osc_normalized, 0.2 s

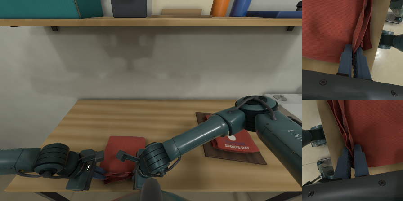R 287 60 821, 12 35 -93, 99 0 13, 8. L 287 187 820, 14 -34 -93, -99 -1 -14, 5. Base. Head 0 38. Camera 114 0 1319, 79 0 -61, 0 -100 0

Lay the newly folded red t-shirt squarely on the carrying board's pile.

[0.012, 0.002, 0.046, 0.010, 0.008, 0.000, 0.90, 0.013, 0.000, 0.044, -0.003, 0.016, 0.001, 1.00, 0.000, 0.000, 0.000, 0.000, 0.000]
